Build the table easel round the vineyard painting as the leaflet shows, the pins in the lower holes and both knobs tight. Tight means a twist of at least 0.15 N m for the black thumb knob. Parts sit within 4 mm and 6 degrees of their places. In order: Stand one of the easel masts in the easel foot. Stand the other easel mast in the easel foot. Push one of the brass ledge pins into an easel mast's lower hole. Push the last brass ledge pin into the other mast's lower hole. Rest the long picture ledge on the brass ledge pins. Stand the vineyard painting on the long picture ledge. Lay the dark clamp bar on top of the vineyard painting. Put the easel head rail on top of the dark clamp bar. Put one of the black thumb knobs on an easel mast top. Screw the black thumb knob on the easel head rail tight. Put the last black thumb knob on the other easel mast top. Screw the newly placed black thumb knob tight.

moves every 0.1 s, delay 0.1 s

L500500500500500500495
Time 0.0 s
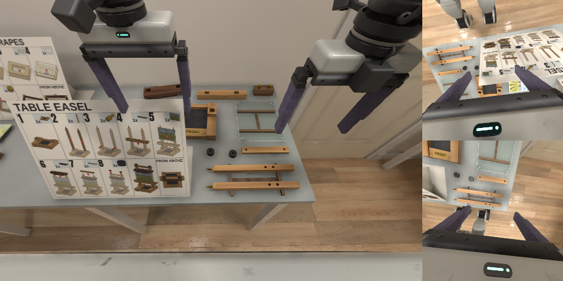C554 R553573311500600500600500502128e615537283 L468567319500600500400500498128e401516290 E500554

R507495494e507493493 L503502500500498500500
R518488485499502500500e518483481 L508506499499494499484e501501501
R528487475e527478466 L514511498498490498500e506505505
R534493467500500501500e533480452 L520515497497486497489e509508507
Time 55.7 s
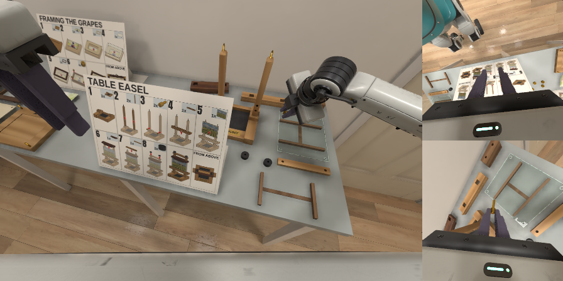C554 R562609359508586550532545417013e614556279 L439558297500600500404500528034e376509261 E500554

R486503495499487489500
R486504495499486489500
R486504496499486489500
R486503498499486488500
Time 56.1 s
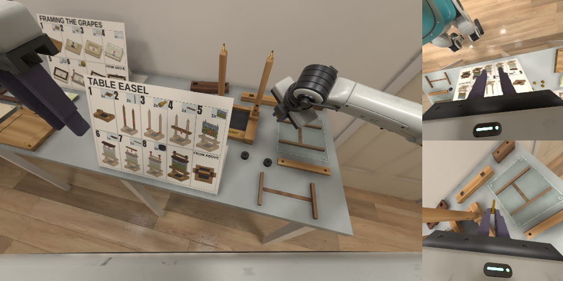C554 R556611356512585551556536426013e610556283 L439558297500600500404500528034e376509261 E500554

R484504499500486488500
R485504499500486489500
R485504500501486489500
R484505501501486489500
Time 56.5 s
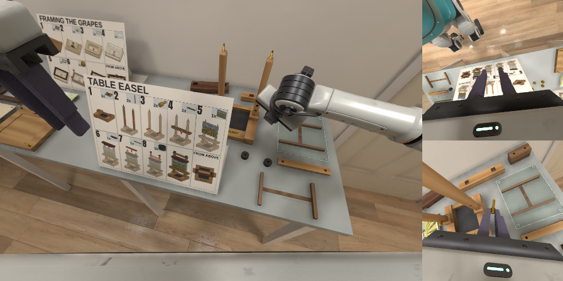C554 R548613356516582555578523442013e605556287 L439558297500600500404500528034e376509261 E500554

R483505501501486489500
R484504501500485489500
R484504501500485489500
R484504501501486489500
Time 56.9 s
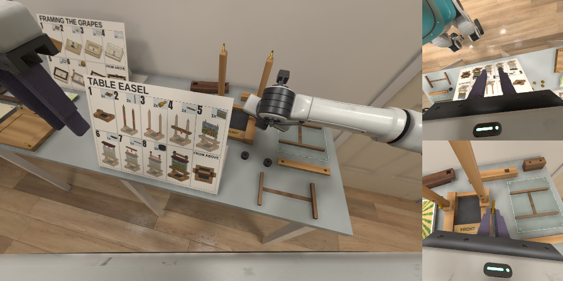C554 R542615356517579559591511459013e600556291 L439558297500600500404500528034e376509261 E500554

R487504501501489491500
R491503501501493494500
R496501500500496497500
hold
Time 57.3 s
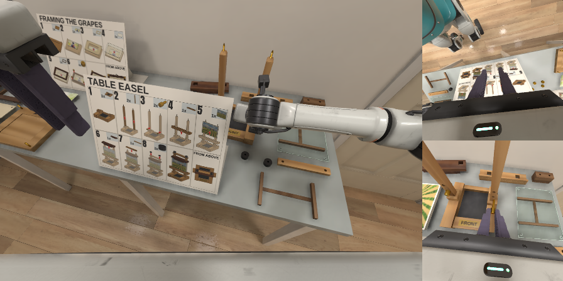C554 R537616357518576562596500473013e596556293 L439558297500600500404500528034e376509261 E500554

hold
hold
R500500504
R501500507500501501500
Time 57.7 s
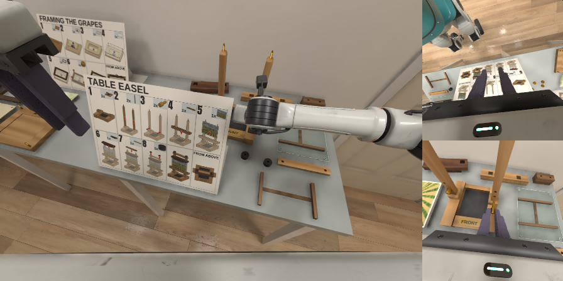C554 R537616358518576562596500473013e596556293 L439558297500600500404500528034e376509261 E500554

R501500508
R502500509
R503500509
R503500510
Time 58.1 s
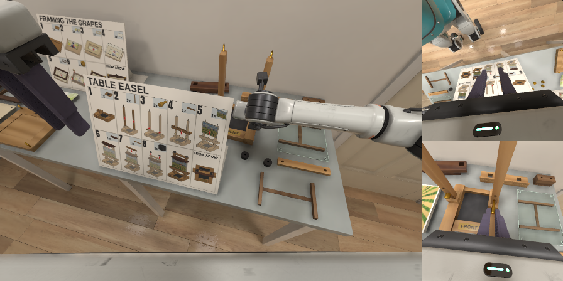C554 R538616362517576562596500473013e596555293 L439558297500600500404500528034e376509261 E500554

R503500511
R503500512
R503500511
R503500508
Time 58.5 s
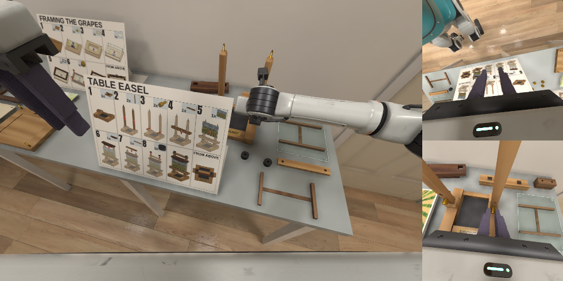C554 R539616366517577562596500473013e595555294 L439558297500600500404500528034e376509261 E500554

R501500504
hold
hold
R501500502500500500515
hold
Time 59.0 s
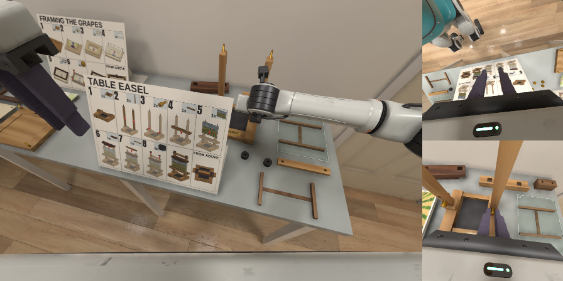C554 R539616367517577562596500473013e595555294 L439558297500600500404500528034e376509261 E500554

hold
hold
hold
hold
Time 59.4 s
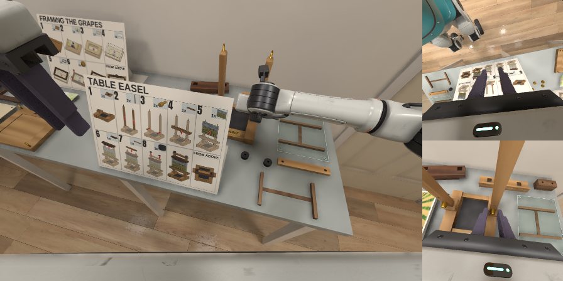C554 R540616367517577562596500472028e595554294 L439558297500600500404500528034e376509261 E500554

hold
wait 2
R498494494
R497485487
R498475479499497500500 L500500500
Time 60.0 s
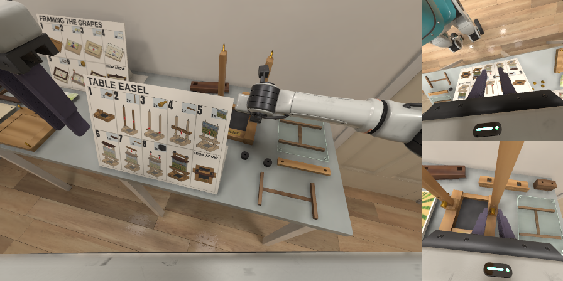C554 R539613364517577562596500473028e596553294 L439558297500600500404500528034e376509261 E500554

R501469472497495500500
R506467466495491500500
R510467463494488499500
R512467462493487499500
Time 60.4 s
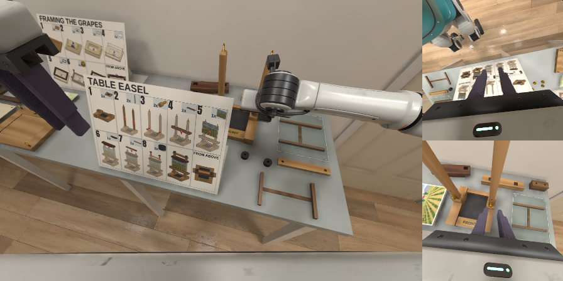C554 R541601352511579560599499483028e607546289 L439558297500600500404500528034e376509261 E500554

R512466462492487499500
R512466461492487499500
R513467461492487499500
R513467461492487500500
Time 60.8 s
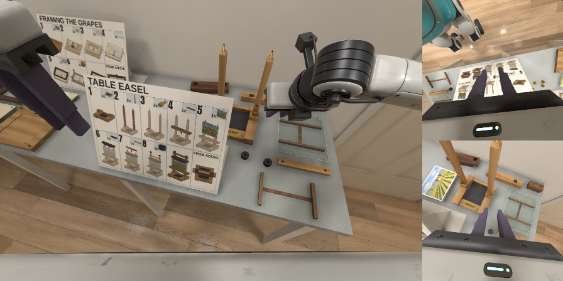C554 R546586336501585553600497503028e619537279 L439558297500600500404500528034e376509261 E500554

R512466461493487500500
R512466461493487499500
R513466461492487499500
R513466460492487499500
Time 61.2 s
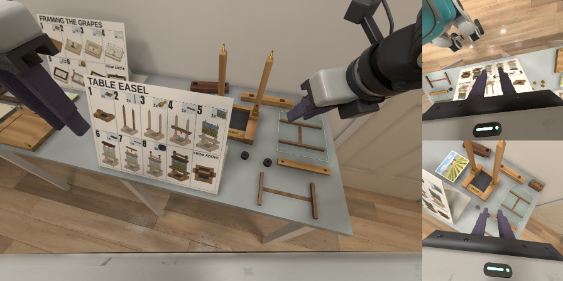C554 R553569317491590542597498525028e627530267 L439558297500600500404500528034e376509261 E500554

R512467462492487499500
R510473469493489500500
R507481478495492500500
R504490488
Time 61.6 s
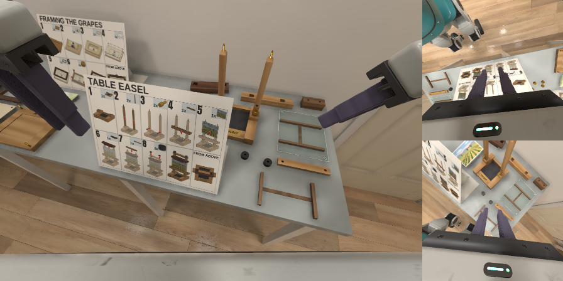C554 R557558304486594532592500540028e631527259 L439558297500600500404500528034e376509261 E500554

hold
hold
hold
B500500498
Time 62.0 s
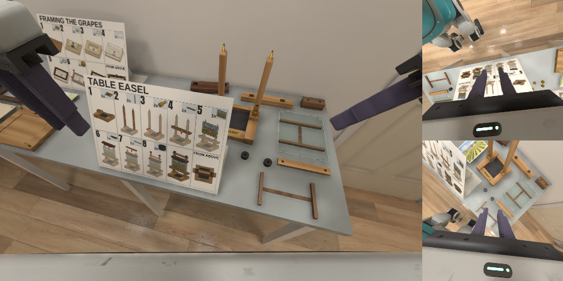C554 R557557303486594532591500541028e631526259 L439558297500600500404500528034e376509261 E500554

B500500493
B500500486
B501500479
L501500500 B501500471
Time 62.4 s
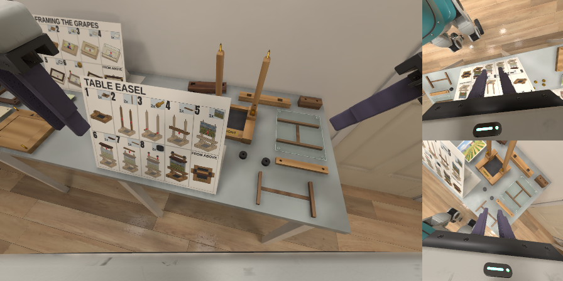C554 R557557303486594531591500541028e631526259 L439558297500600500404500528034e376509261 E500554

B501500464
B501500457
R501500499 B501500451
L500500501 B501500446
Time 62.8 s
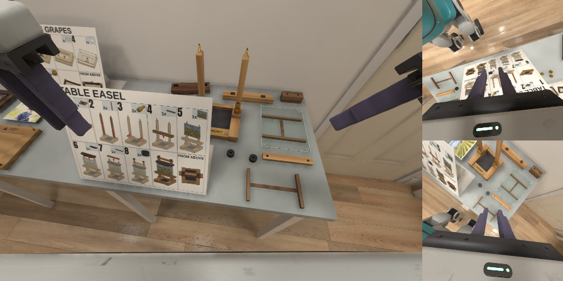C554 R558557302486594531591500541028e631526259 L439558297500600500404500528034e376509261 E500554

B502500440
B502500435
L501500500 B502500430
B502500427
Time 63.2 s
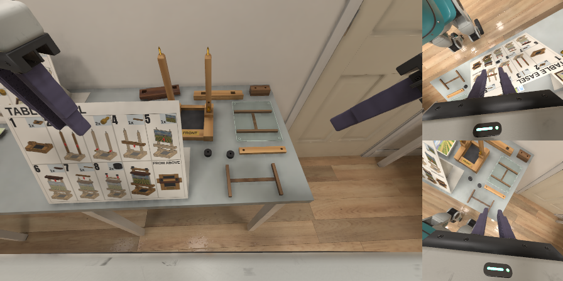C554 R558557302486594531591500541028e631526259 L439558298500600500404500528034e376508261 E500554

B502500423
B502499421
B502499419
R501500500 B502500418
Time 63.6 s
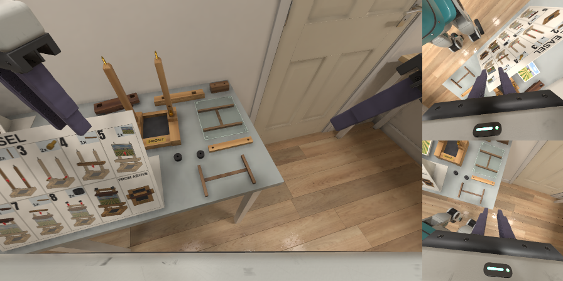C554 R558557302486594532591500541028e633527255 L439558298500600500404500528034e378508265 E500554

B502500417
B502500417
B502500417
B502500418
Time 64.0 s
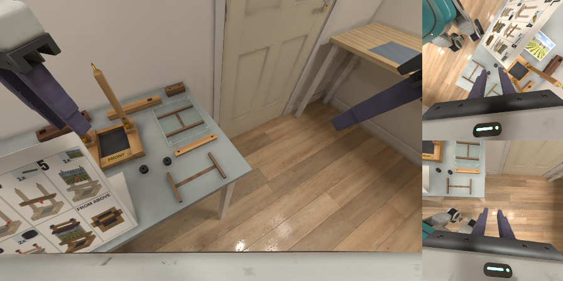C554 R558557302486594532591500541028e633527254 L439558298500600500404500528034e378508265 E500554

L500500500 B502500421
B502500424
B501500427
B501500431
